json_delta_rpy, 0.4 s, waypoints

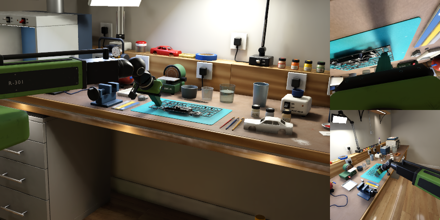R 288 769 27, 0 72 -70, -100 0 0, 0. Camera 1092 -702 470, -45 85 -27, 88 47 3

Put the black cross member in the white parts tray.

{"arm": {"position": {"x": 1.2, "y": -35.2, "z": 15.3}, "rotation": {"roll": 1.3, "pitch": 0.0, "yaw": -0.4}, "grip": 0.12}}
